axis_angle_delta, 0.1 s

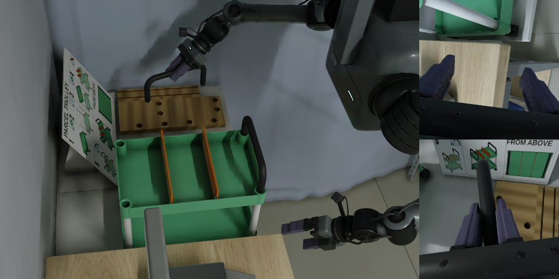R 449 -467 221, 72 22 -66, 30 -95 1, 23. L 191 190 186, 66 -36 -66, -69 8 -72, 94. Base. Camera 647 996 1519, -16 -66 -74, -98 17 6

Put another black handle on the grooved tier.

right position: 2.3 3.7 3.5; rotation: 0.00 0.00 1.00 8.5; gripper: 0.0
left position: 0.0 0.0 0.0
base: 0.0 0.0 0.0
